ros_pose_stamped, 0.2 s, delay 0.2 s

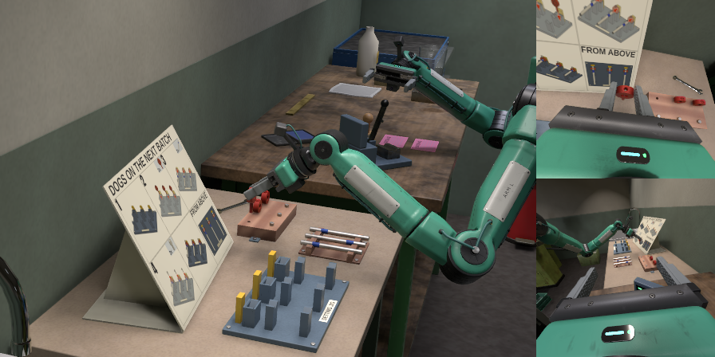R 591 -9 297, -19 98 -7, 98 19 7, 110. L 576 658 156, 76 23 -61, 29 -96 0, 32. Base. Camera -426 2154 812, 51 -79 -33, -83 -56 6
right_pose: {position: {x: 0.5909, y: -0.0093, z: 0.2965}, orientation: {x: -0.446, y: -0.581, z: -0.454, w: 0.508}}
right_gripper: {position: 0.1100}
left_pose: {position: {x: 0.5758, y: 0.6577, z: 0.1556}, orientation: {x: -0.888, y: -0.134, z: -0.436, w: 0.065}}
left_gripper: {position: 0.0324}
base: {forward: 0.0000, left: 0.0000, turn_left: 0.000}

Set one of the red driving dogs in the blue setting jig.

right_pose: {position: {x: 0.5911, y: -0.0093, z: 0.2962}, orientation: {x: -0.445, y: -0.580, z: -0.454, w: 0.508}}
left_pose: {position: {x: 0.5135, y: 0.7433, z: 0.1552}, orientation: {x: -0.888, y: -0.135, z: -0.435, w: 0.066}}
left_gripper: {position: 0.0000}
base: {forward: 0.0000, left: -0.0001, turn_left: 0.000}
